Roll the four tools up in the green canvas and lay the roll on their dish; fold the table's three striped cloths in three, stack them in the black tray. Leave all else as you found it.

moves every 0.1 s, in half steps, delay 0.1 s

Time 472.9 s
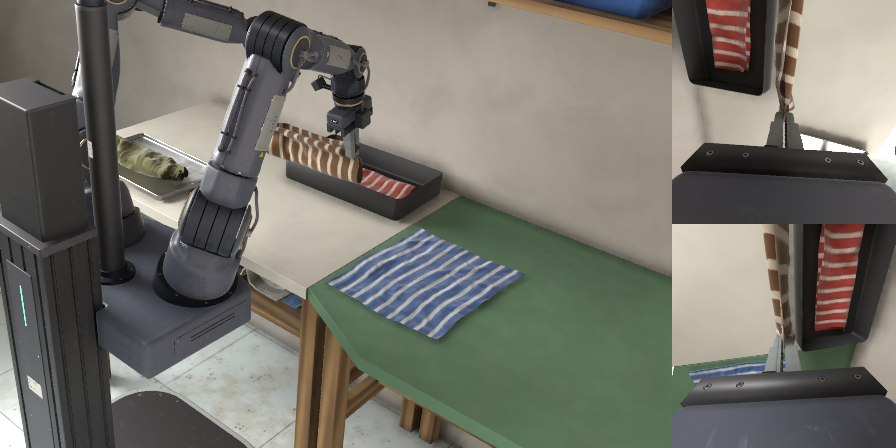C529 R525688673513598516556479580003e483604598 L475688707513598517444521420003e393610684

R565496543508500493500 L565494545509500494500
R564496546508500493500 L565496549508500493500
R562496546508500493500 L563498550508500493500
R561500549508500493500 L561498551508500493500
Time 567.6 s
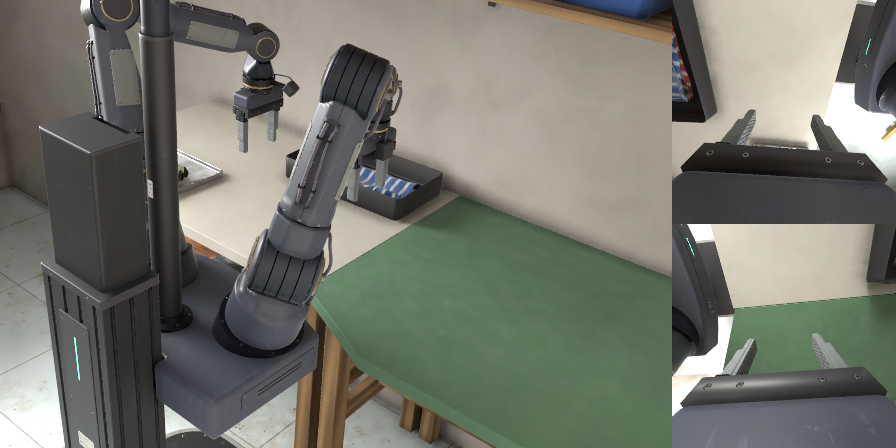C529 R529684619500600500563499578080e516601545 L470684667500600500437500422080e401604635

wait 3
R498498501
hold
hold
R499500498
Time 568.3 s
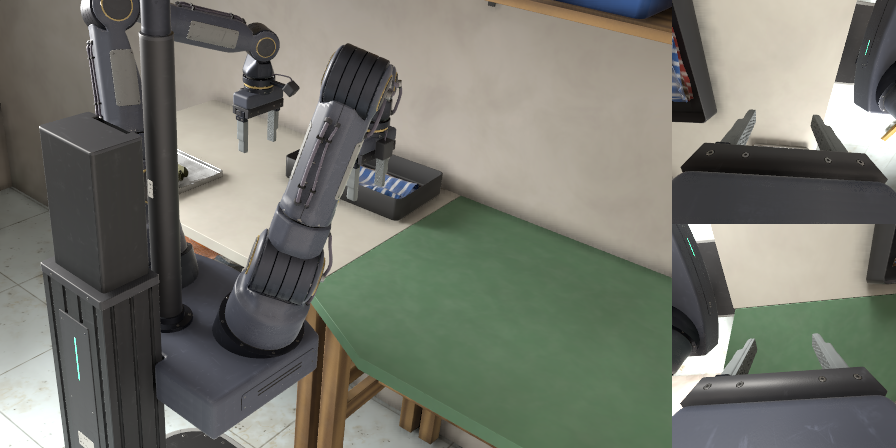C529 R529684619500600500563500578080e516601546 L470684667500600500437500422080e401604635

hold
hold
hold
hold
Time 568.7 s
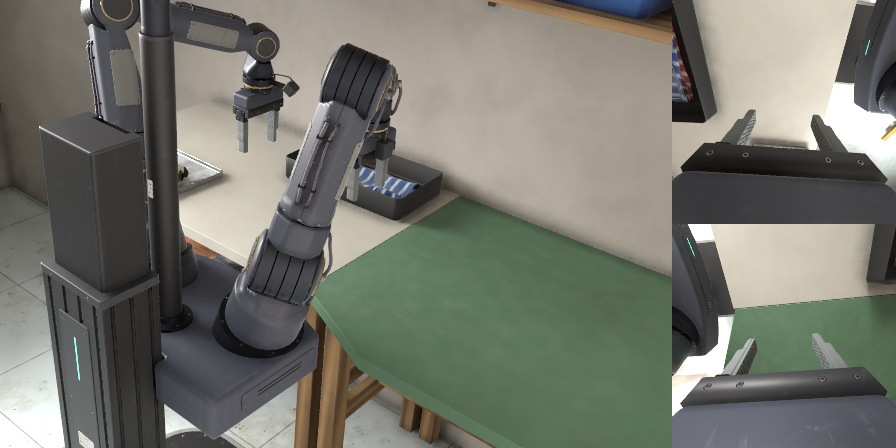C529 R529684619500600500563500578080e516601546 L470684667500600500437500422080e401604635

hold
hold
hold
hold
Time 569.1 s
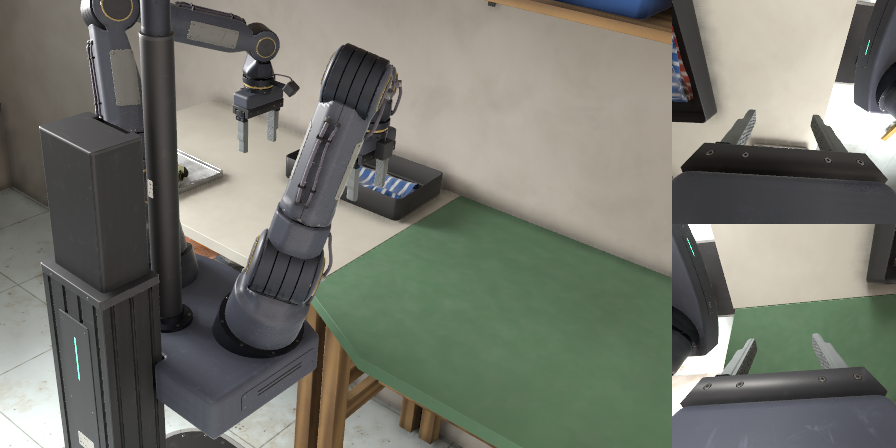C529 R529684619500600500563500578080e516601546 L470684667500600500437500422080e401604635

done
